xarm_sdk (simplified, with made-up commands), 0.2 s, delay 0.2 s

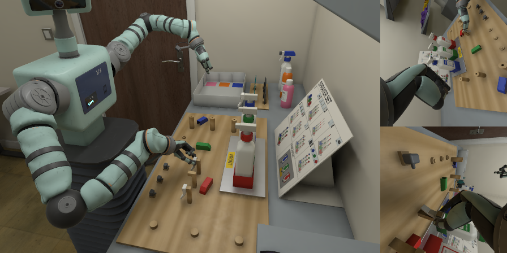R 445 -42 73, 71 0 -71, 0 100 -1, 8, tips 13 24 105, 13 52 106, 6 36 60. L 428 337 271, 28 20 -94, -57 82 0, 0, tips 18 -37 67, 14 -40 105, 5 -37 62. Base. Camera 635 -724 647, -24 82 -52, 97 24 -5
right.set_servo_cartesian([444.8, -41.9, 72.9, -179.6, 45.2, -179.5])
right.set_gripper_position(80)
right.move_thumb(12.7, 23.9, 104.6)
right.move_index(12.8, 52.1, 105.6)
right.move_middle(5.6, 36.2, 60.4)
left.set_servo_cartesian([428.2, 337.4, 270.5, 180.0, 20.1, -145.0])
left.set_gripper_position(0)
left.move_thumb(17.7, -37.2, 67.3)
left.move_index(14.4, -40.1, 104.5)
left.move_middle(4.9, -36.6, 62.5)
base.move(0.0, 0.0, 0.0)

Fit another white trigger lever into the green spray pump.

right.set_servo_cartesian([434.5, -42.7, 72.8, -179.6, 45.2, -179.5])
right.set_gripper_position(0)
right.move_thumb(13.8, 33.7, 101.7)
right.move_index(14.8, 42.3, 102.7)
right.move_middle(5.7, 36.2, 56.5)
left.set_servo_cartesian([428.3, 337.1, 270.6, 180.0, 20.1, -145.0])
left.move_thumb(17.7, -37.3, 67.3)
left.move_index(14.1, -40.3, 104.6)
left.move_middle(4.9, -36.6, 62.4)
base.move(-0.1, 0.1, 0.0)
